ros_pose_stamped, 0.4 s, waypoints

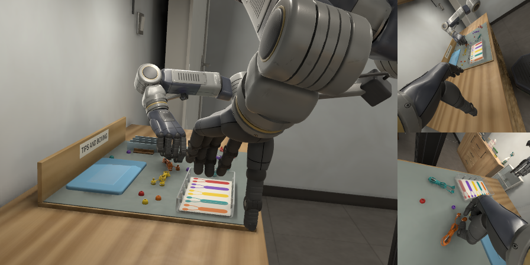R 509 -84 29, -2 2 -100, -68 73 3, 7, tips 17 31 107, 18 62 108, 7 43 71, -10 41 65, -21 39 59. L 349 393 146, 8 -18 -98, -40 89 -20, 96, tips 15 12 123, 21 -106 124, 4 -106 125, -13 -107 122, -28 -104 102. Base. Camera 352 852 313, 10 -97 -21, -99 -11 8
right_pose: {position: {x: 0.5094, y: -0.0838, z: 0.0294}, orientation: {x: 0.367, y: -0.930, z: -0.016, w: 0.006}}
right_gripper: {position: 0.0070}
right_thumb: {thumb_x: 0.0171, thumb_y: 0.0310, thumb_z: 0.1065}
right_index: {index_x: 0.0178, index_y: 0.0624, index_z: 0.1075}
right_middle: {middle_x: 0.0066, middle_y: 0.0435, middle_z: 0.0708}
right_ring: {ring_x: -0.0101, ring_y: 0.0407, ring_z: 0.0652}
right_little: {little_x: -0.0211, little_y: 0.0390, little_z: 0.0588}
left_pose: {position: {x: 0.3490, y: 0.3933, z: 0.1456}, orientation: {x: -0.208, y: 0.973, z: -0.099, w: 0.021}}
left_gripper: {position: 0.0960}
left_thumb: {thumb_x: 0.0151, thumb_y: 0.0120, thumb_z: 0.1231}
left_index: {index_x: 0.0211, index_y: -0.1057, index_z: 0.1242}
left_middle: {middle_x: 0.0040, middle_y: -0.1062, middle_z: 0.1253}
left_ring: {ring_x: -0.0125, ring_y: -0.1069, ring_z: 0.1215}
left_little: {little_x: -0.0281, little_y: -0.1044, little_z: 0.1022}
base: {forward: 0.0000, left: 0.0000, turn_left: 0.000}

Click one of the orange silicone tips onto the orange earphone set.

right_pose: {position: {x: 0.5110, y: -0.0835, z: 0.0321}, orientation: {x: 0.367, y: -0.930, z: -0.016, w: 0.006}}
right_gripper: {position: 0.0075}
right_thumb: {thumb_x: 0.0172, thumb_y: 0.0304, thumb_z: 0.1067}
right_index: {index_x: 0.0175, index_y: 0.0627, index_z: 0.1075}
right_middle: {middle_x: 0.0066, middle_y: 0.0434, middle_z: 0.0746}
right_ring: {ring_x: -0.0102, ring_y: 0.0410, ring_z: 0.0650}
right_little: {little_x: -0.0208, little_y: 0.0391, little_z: 0.0591}
left_pose: {position: {x: 0.3493, y: 0.3932, z: 0.1453}, orientation: {x: -0.208, y: 0.973, z: -0.098, w: 0.021}}
base: {forward: -0.0001, left: -0.0001, turn_left: 0.000}
